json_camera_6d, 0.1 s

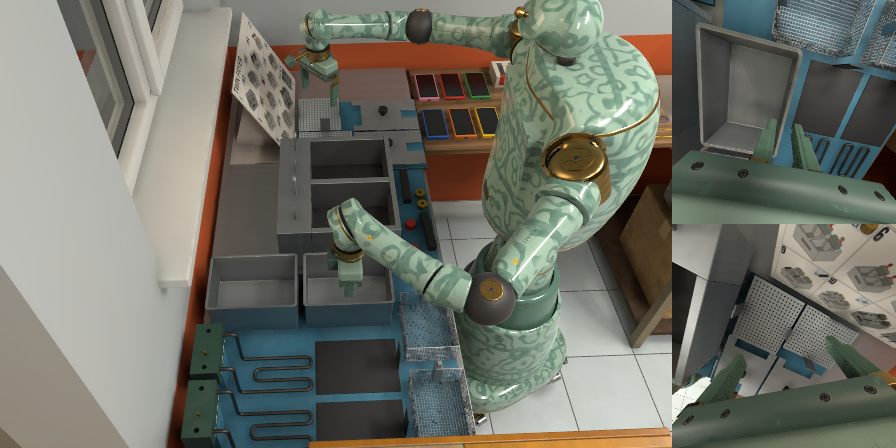R -48 -376 1714, 1 66 75, -68 -54 49, 110. L 28 134 1291, 1 66 75, 4 75 -66, 22. Base. Camera 1226, -1 -66 -75
{"right": {"position": [-0.048, -0.376, 1.714], "rotation": [-0.729, 0.516, -0.449, -0.684, -0.540, 0.491], "gripper": 0.110}, "left": {"position": [0.028, 0.134, 1.291], "rotation": [0.999, -0.033, 0.016, 0.035, 0.748, -0.662], "gripper": 0.022}, "base": [0.000, 0.000, 0.000]}

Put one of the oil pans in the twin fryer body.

{"right": {"position": [-0.048, -0.376, 1.714], "rotation": [-0.729, 0.516, -0.449, -0.684, -0.540, 0.491], "gripper": 0.110}, "left": {"position": [0.029, 0.135, 1.291], "rotation": [0.999, -0.029, 0.020, 0.035, 0.745, -0.666], "gripper": 0.022}, "base": [0.000, 0.000, 0.000]}
